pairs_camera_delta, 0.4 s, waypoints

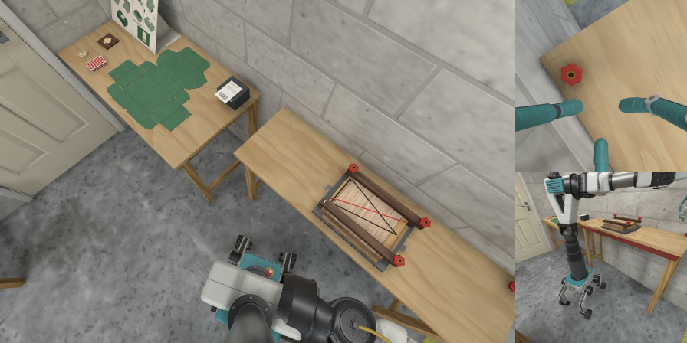R 852 360 750, 5 31 95, -97 -21 12, 44, tips 0 -28 199, 25 14 200, -25 14 199. Base. Head 20 69. Camera 1789, -1 -37 -93

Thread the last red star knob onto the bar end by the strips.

position x=+60 y=+27 z=+42 rotation rx=+0.0 ry=+0.5 rz=-0.3 grip=-1 thumb thumb_x=+0 thumb_y=+1 thumb_z=+0 index index_x=+0 index_y=+0 index_z=+0 middle middle_x=+0 middle_y=+0 middle_z=+0 | base forward=+0 left=+0 turn_left=+0.0
